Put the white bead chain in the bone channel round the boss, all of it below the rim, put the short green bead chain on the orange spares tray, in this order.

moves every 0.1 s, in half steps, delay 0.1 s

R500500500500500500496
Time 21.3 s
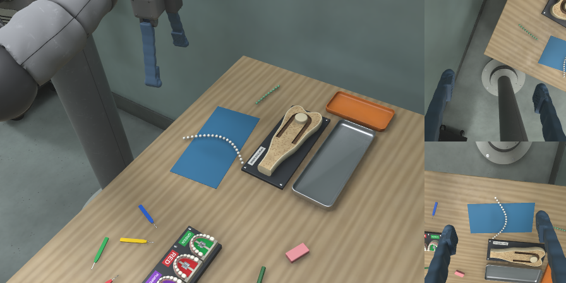C547 R470620417500600500533500594124e428572346 L513599488500600500467500406124e479510560

R500504500500508500500
R500508500500522500486
R500520500500544500500
R502530499500568500474
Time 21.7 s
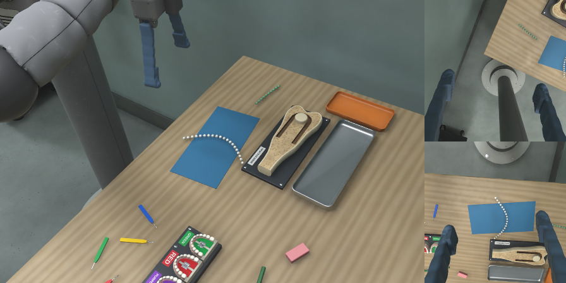C547 R470622417500600500546500589103e428573346 L513599488500600500467500406124e479510560

R504540501500590500500
R504546501500604500488e503560503
R504550501500612500500e503566505
R504552499500614500488e500570506
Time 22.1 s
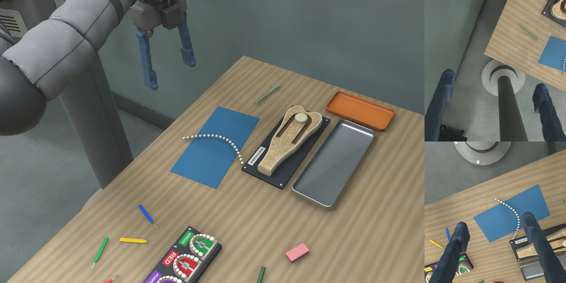C547 R470629417500600500587500550081e429581346 L513599488500600500467500406124e479510560

R502556499500616500500e498570507
R502558499500616500487
R504560501499616498500e493556506
R504560501500616500487e491546504
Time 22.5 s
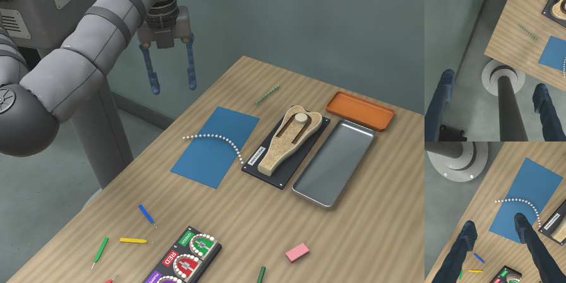C547 R471637417500600500600500496061e428592347 L513599488500600500467500406124e479510560

R504562501500614500500e490542503
R502564499500614500487e488542503
R502566499500614500500e486540504
R502568499500616500488e486540504
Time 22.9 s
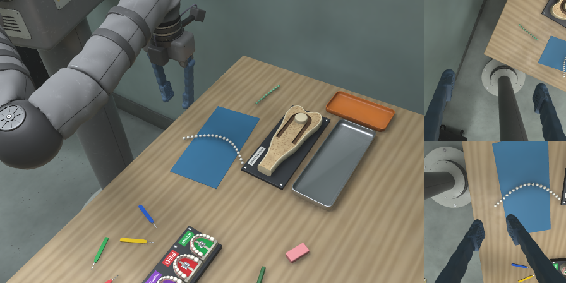C547 R471647417499600500578501437036e427599348 L513599488500600500467500406124e479510560

R504570499499612498500e485542506
R502570499499608498495e486534504
R502562499499592498500e488528503
R502550499500572500500e492518502
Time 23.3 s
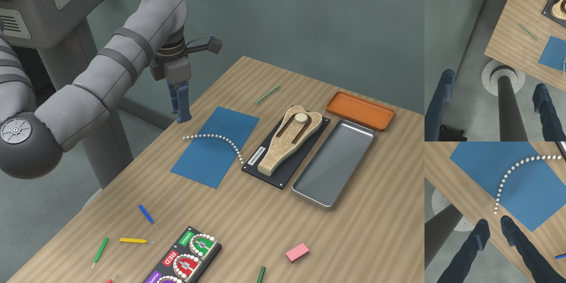C547 R472660417500600500523500403019e424605348 L513599488500600500467500406124e479510560

R502534499500546500500e496512501
R500518500500524500500
hold
hold
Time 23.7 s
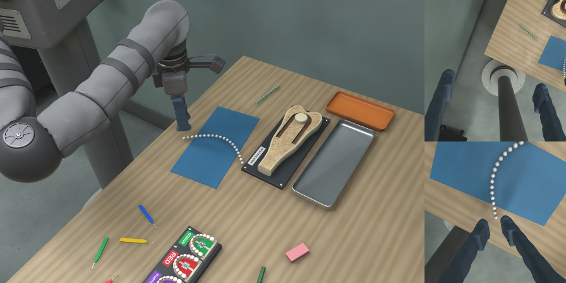C547 R472663417500600500509500400019e424606349 L513599488500600500467500406124e479510560

R500500500
hold
R500504500
R500520500
R500538500
R500554500500498500500
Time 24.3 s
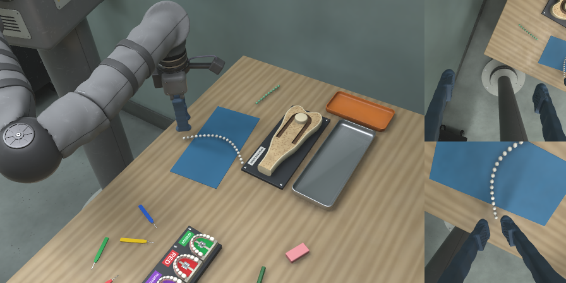C547 R472664417500600500509500400019e423607349 L513599488500600500467500406124e479510560

R499558502e493520504
R498552501e494510502
R500540500e498502501
R500524500
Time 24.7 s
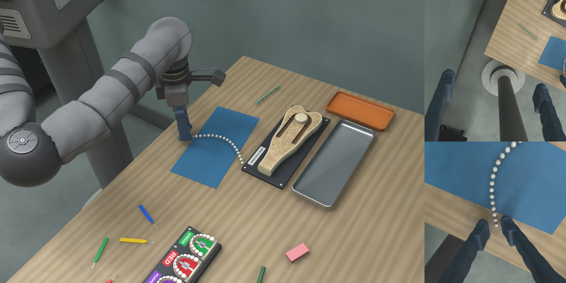C547 R472673417500600500510500400019e422610349 L513599488500600500467500406124e479510560

hold
hold
R500504500500500500481
hold
hold
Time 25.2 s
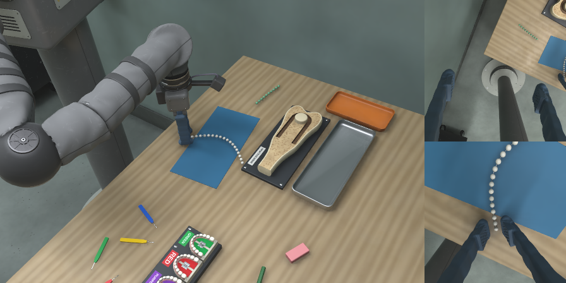C547 R472675417500600500509500400019e422610349 L513599488500600500467500406124e479510560

hold
hold
hold
hold
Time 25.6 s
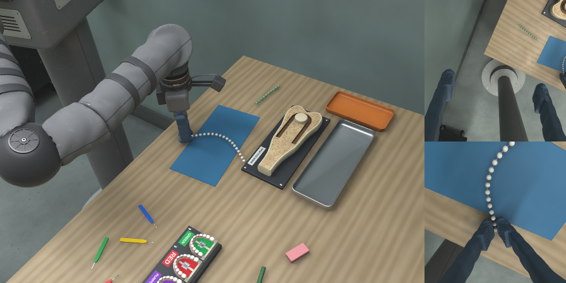C547 R472675417500600500509500400005e422610349 L513599488500600500467500406124e479510560

hold
R500482500
R503458497
R509418494500506500500
R514388490501512502500
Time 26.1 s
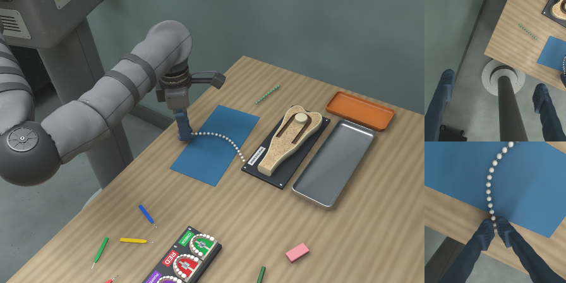C547 R473667416501600500508500400005e423607349 L513599488500600500467500406124e479510560

R523368484501522502500
R531366477501528502500
R542380472500538500500
R551400468500546500500
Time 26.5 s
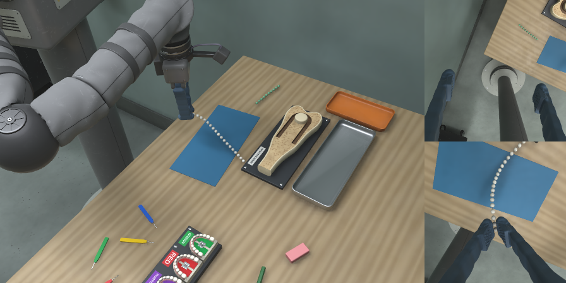C547 R478647413500600501492501400005e427596347 L513599488500600500467500406124e479510560

R559424466500556500500
R564444462500564500500
R567460464498568501500
R566472468498570501500
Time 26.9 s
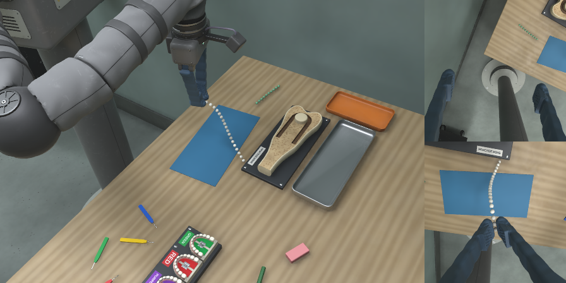C547 R486638407500600501462501407005e430591348 L513599488500600500467500406124e479510560

R560480476498570501500e525488516
R550486487500572500500e525490516
R539484500499572498500e523484515
R531478508499572498500e525482516
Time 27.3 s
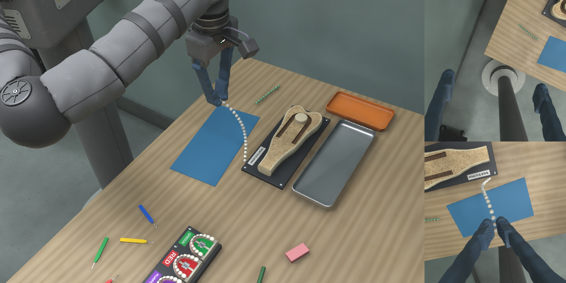C547 R496635405500600500426500433005e434589351 L513599488500600500467500406124e479510560

R531464515499570498500e528474519
R535452515500570500500e533464522
R544444517500570500500e538454527
R552446517500570500500e542450532
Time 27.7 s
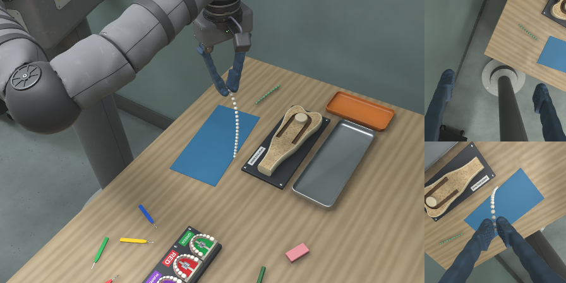C547 R502627407500600500406500466005e439584354 L513599488500600500467500406124e479510560

R567456517500570500500e548458541
R583468515499570498500
R595482516499570498500e558474563
R605492515499570498500e560478571
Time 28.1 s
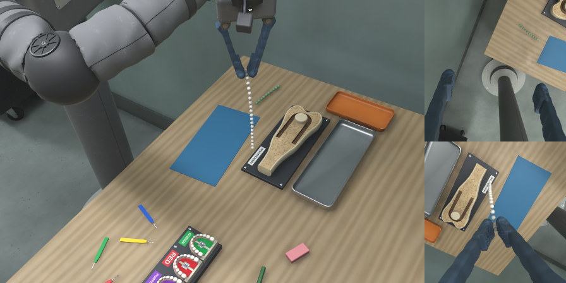C547 R513623409499600500400499500005e447578362 L513599488500600500467500406124e479510560

R607496515499568498500
R607498513499566498500
R600500511499558498500e553480583
R591500509499550498500
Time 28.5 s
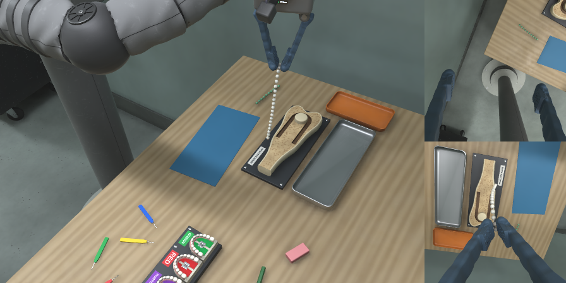C547 R531622412499600501408499540005e457574375 L513599488500600500467500406124e479510560

R574502507499542496500
R559504505499532496500
R542506501497524497500
R529506501498516499500
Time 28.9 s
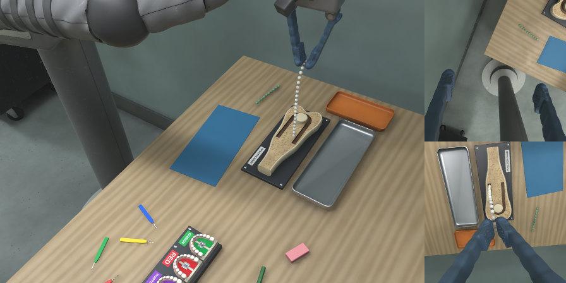C547 R540623413500600501416500555005e463572385 L513599488500600500467500406124e479510560

hold
hold
hold
hold
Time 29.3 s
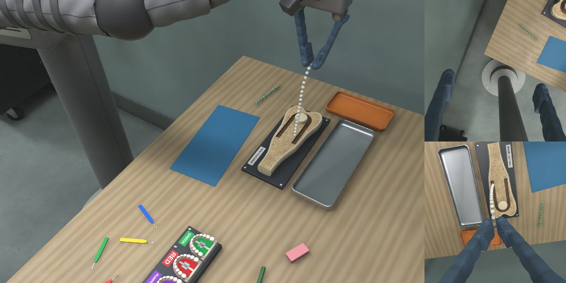C547 R542623413500600500418500558005e464572387 L513599488500600500467500406124e479510560

R500502500
hold
R500506500
R498510501
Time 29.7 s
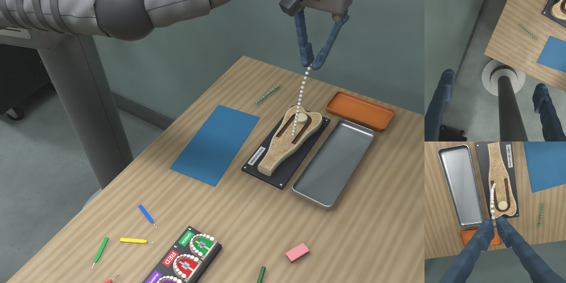C547 R542623413500600500418500558005e464572387 L513599488500600500467500406124e479510560

R498516501
R498520501
R498520501
R498518501
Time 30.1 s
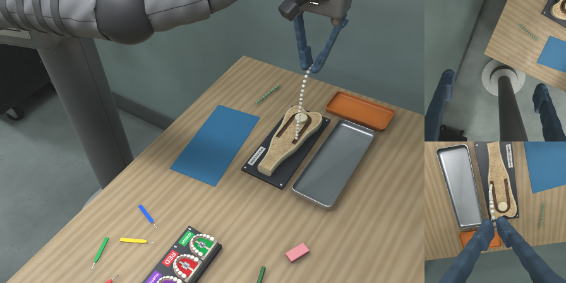C547 R542626413500600500418500558005e464574387 L513599488500600500467500406124e479510560

R498512501
hold
hold
hold
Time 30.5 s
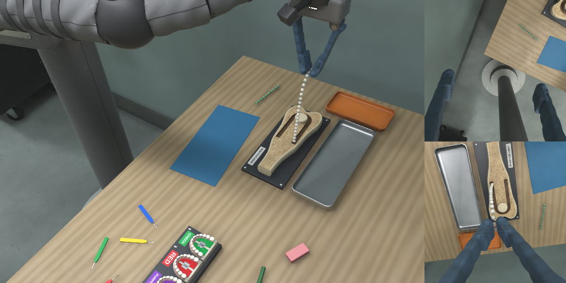C547 R542628413500600500418500558005e463575386 L513599488500600500467500406124e479510560

hold
R509502510
R516504523
R526508536
R533514545
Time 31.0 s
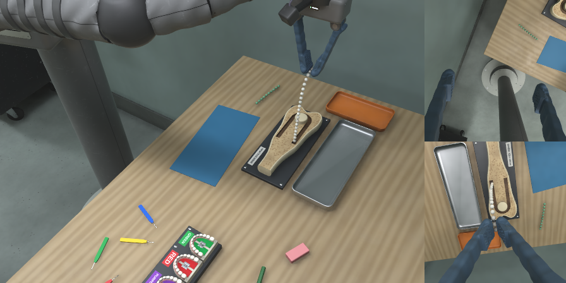C547 R543628415500600500418500558005e465575390 L513599488500600500467500406124e479510560

R539522552503500497500
R543534559507500494500
R546548562517500487500
R546562564527500478500
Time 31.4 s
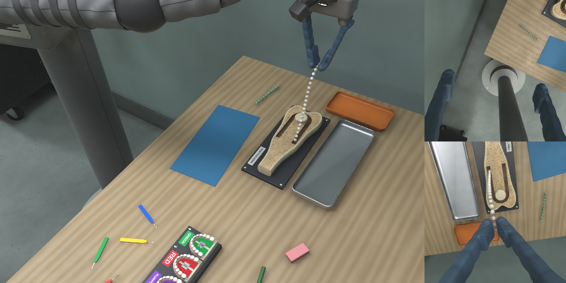C547 R550633424502600503418500558005e469577401 L513599488500600500467500406124e479510560

R545574560540500471500
R543582555547500465500
R539588552543498468500
R532588550534492472500
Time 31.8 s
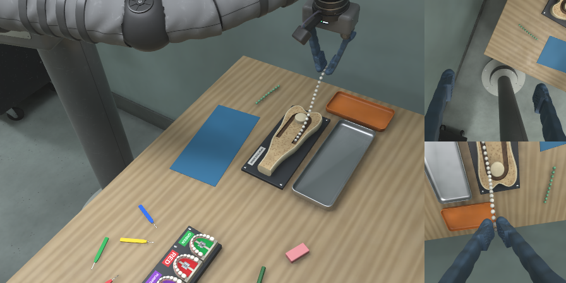C547 R556644433515596522418500557005e466592396 L513599488500600500467500406124e479510560

R510578547517472477500
R485562543504450474500
R462546537494432470500
R446536531493422467500
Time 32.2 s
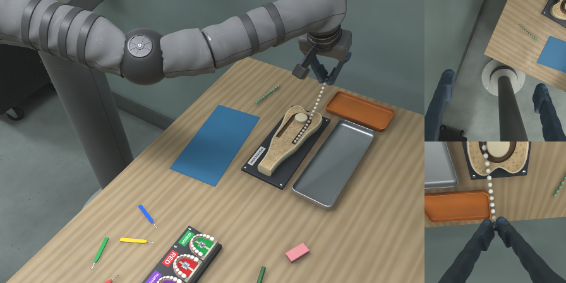C547 R557656440523591534410507543005e462604393 L513599488500600500467500406124e479510560

R438528523495418466500e457554445
R434524516500418467500
R431520506505416472500
R431516496508414477500
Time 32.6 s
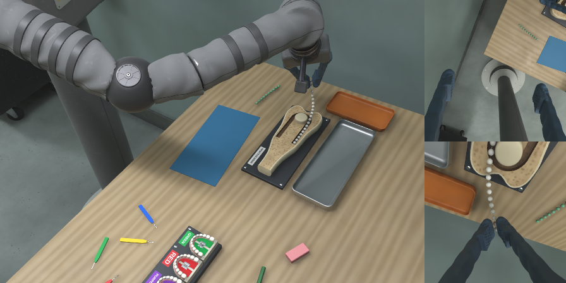C547 R546661444523587543404527495005e455612384 L513599488500600500467500406124e479510560

R432514485510410483500
R434512476509408487500
R437512465506406492500
R442512460503404497500
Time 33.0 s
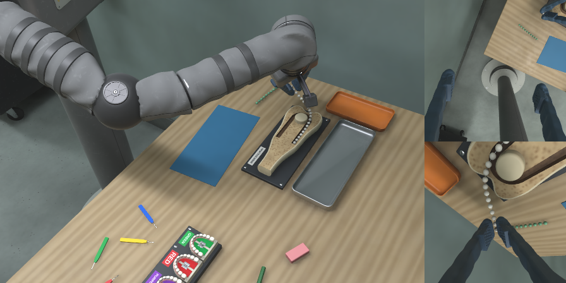C547 R536663441505584555421537451005e453610380 L513599488500600500467500406124e479510560

R450510451498402501500
R457506445492398502500
R465504437484396500500
R472502433478394495500
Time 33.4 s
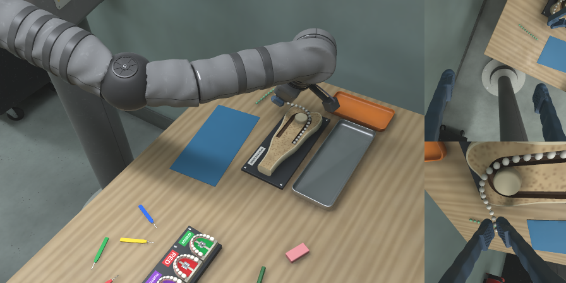C547 R528665433476585548458535416005e462599389 L513599488500600500467500406124e479510560

R483502430469392492500
R494500429463392487500
R503500433460396488500
R508500438462404489500
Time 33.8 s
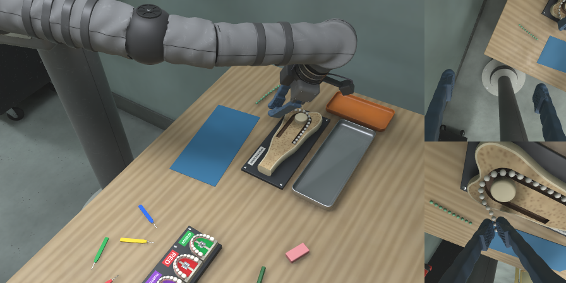C547 R526666423463591519507523403005e468590404 L513599488500600500467500406124e479510560

R513502447467416494500
R515504455472426497500
R515504463477438500500
R512504468482448501500
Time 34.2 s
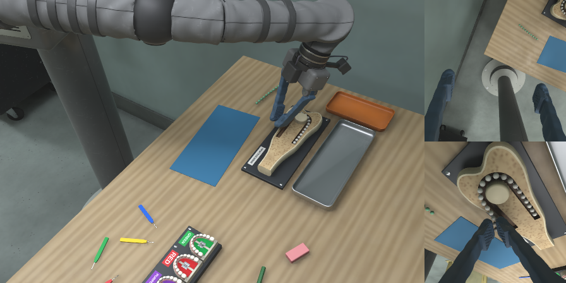C547 R527666415466593486551506414005e470588410 L513599488500600500467500406124e479510560

R505504474487466499500
R499504480
R494504487
hold
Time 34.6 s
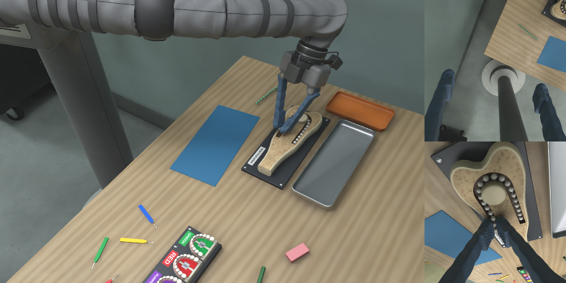C547 R528667411470591473567500425005e469586408 L513599488500600500467500406124e479510560

hold
hold
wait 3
R501502498
hold
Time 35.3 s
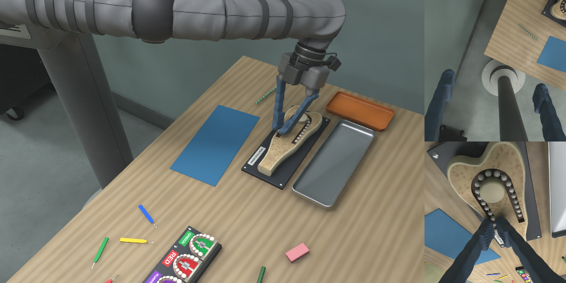C547 R528667410470591473566500425004e469586407 L513599488500600500467500406124e479510560

hold
hold
R501502498500500500510
R501502498500500500509
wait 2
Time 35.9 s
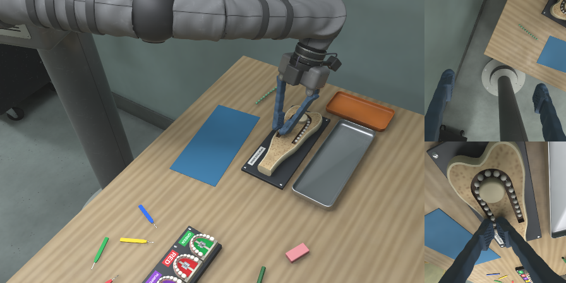C547 R528666410470591473567500425013e469586408 L513599488500600500467500406124e479510560

hold
hold
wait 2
R502498506505496495500
R504492514513490486500e485490429
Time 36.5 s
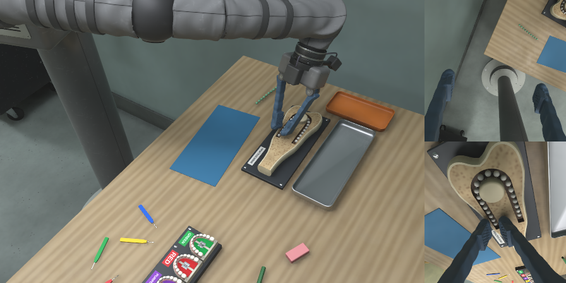C547 R528666410471592474567500426014e469586407 L513599488500600500467500406124e479510560

R508492529524482475500
R510494539533476468500
R512498544538472465500
R512504544539474467500
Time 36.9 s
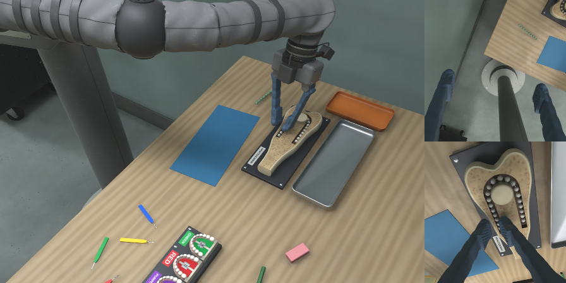C547 R529666415487598485575500434014e464586390 L513599488500600500467500406124e479510560

R510510537533478475500
R507518527524486483500
R504516515514492490500
hold
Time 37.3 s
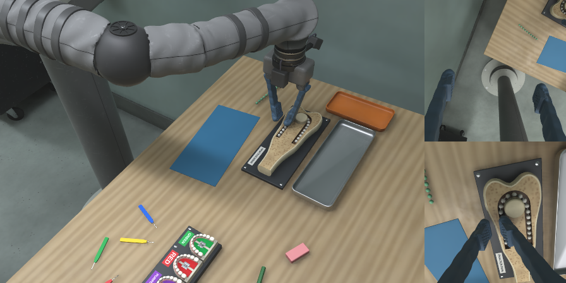C547 R531668420499600499581500442014e459590380 L513599488500600500467500406124e479510560

hold
hold
hold
R499492504
R496478509
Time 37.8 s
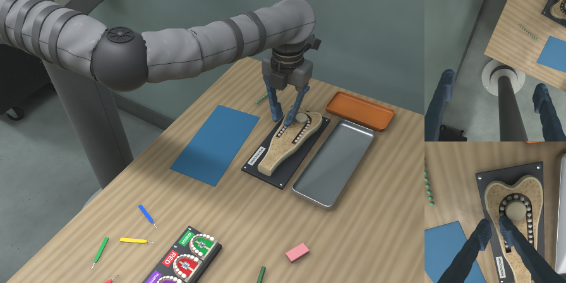C547 R531668420500600500581500442014e459590379 L513599488500600500467500406124e479510560

R488462532501504502500
R480454557500508500504
R472464588500512500500
R466480606500514500505
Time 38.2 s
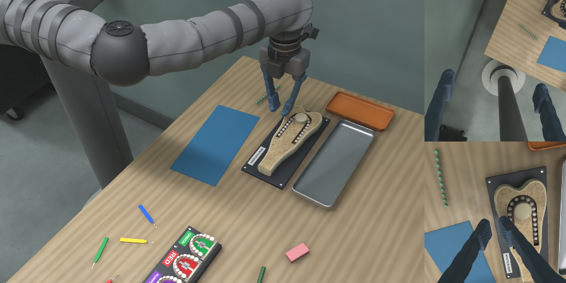C547 R528661430500600500579500439014e460587380 L513599488500600500467500406124e479510560

R463498611501514502500
R466508604500514500500
R471514584500512500500
R477514562
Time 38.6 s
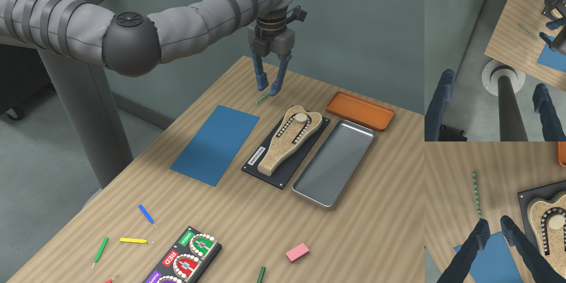C547 R523662445500600500575500433019e463588387 L513599488500600500467500406124e479510560

R487510537
R494506518502502501500
hold
hold
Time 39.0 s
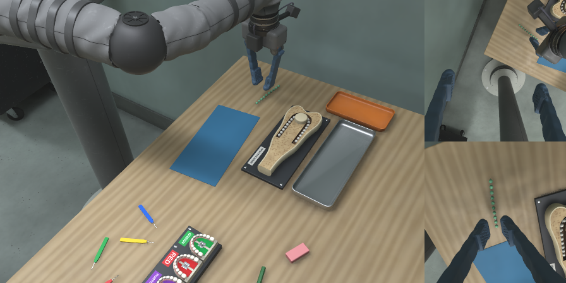C547 R521663449500600500573500432019e464590389 L513599488500600500467500406124e479510560

R500500500500500500500
hold
R500510500e498512501
R500526500500502500500e497524503
R499546502500504500500
R499556502
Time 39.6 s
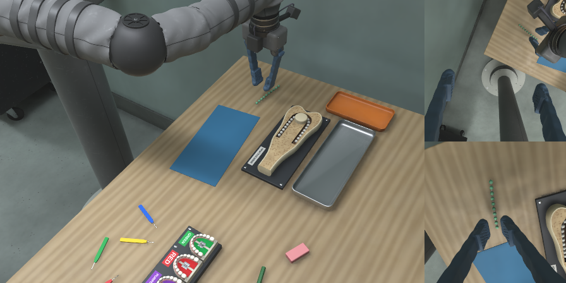C547 R521665449500600500573500432019e463593390 L513599488500600500467500406124e479510560

R501556502
R500548500
R500534500
R499520498
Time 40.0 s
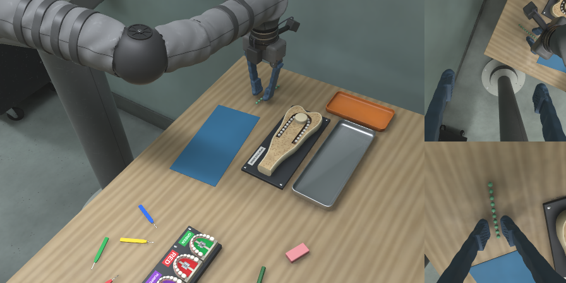C547 R521674450500600500572500431019e463597391 L513599488500600500467500406124e479510560

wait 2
R502504499500500500491
R502504499500500500491
R502504499500500500491
hold
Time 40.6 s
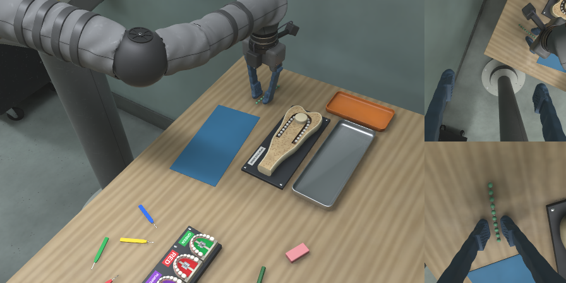C547 R521675450500600500572500431015e463598391 L513599488500600500467500406124e479510560

hold
R500504500500500500491
hold
hold
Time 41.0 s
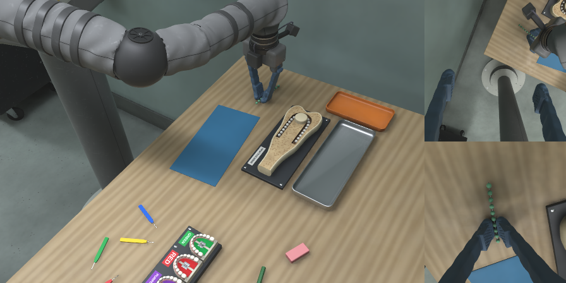C547 R521675449500600500572500431005e463598391 L513599488500600500467500406124e479510560

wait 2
R500484500
R502464499500502500500
R508436498501506498500
R517418495503512497500
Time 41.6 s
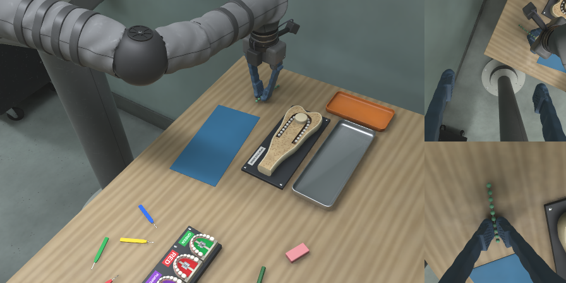C547 R522669449501600500571500429005e463595390 L513599488500600500467500406124e479510560

R543422489508528492500
R572436483512546484500
R599462476517564477500
R616480471517576471500e495530503
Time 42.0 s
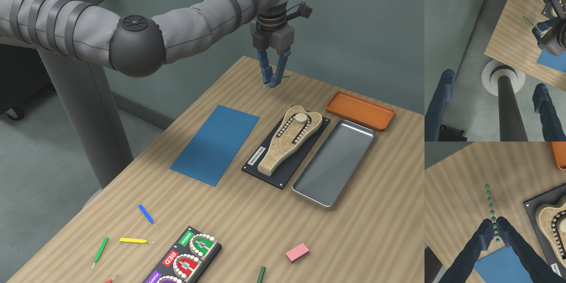C547 R531660447508600505555500417005e463591389 L513599488500600500467500406124e479510560

R626494467514582467500e498538515
R630498466511586464500e503534528
R631500463506586461500e512512538
R629500464502584460500e520488553
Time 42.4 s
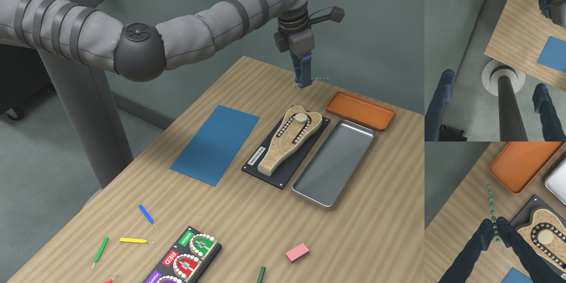C547 R551659442527596504512501401005e464596393 L513599488500600500467500406124e479510560

R623504465496580462500e527474571
R613510466493574465500e529474594
R590526472492560471500e522492598
R565544481494542479500e514512591
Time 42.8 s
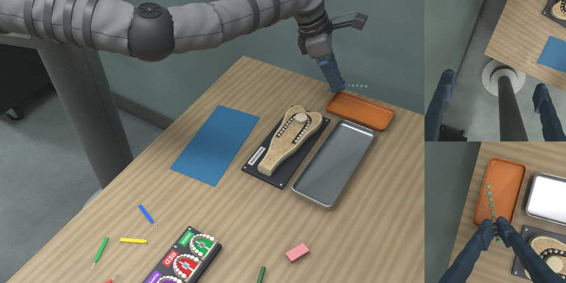C547 R569661436542590487471500404005e468592406 L513599488500600500467500406124e479510560

R538554488496526486500
R521556494
R510550499497506495500
R504538501
